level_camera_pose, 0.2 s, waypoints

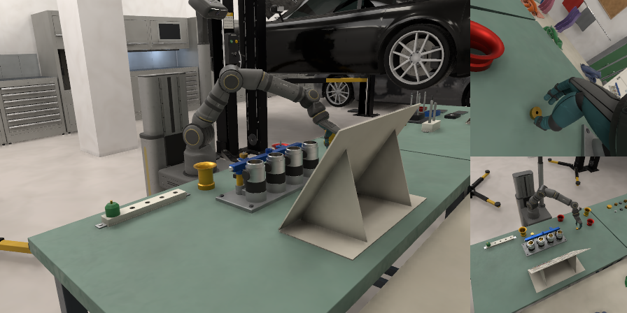R 365 376 1363, 0 100 0, 72 0 -70, 35, tips 12 16 104, 18 63 105, 4 63 105. Base. Camera 419, -1 28 96, 100 4 0
R591594591500600500572500430035t500500500i500500500m500500500 B500500500

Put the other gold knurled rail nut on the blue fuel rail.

R591595591500600500572500430035
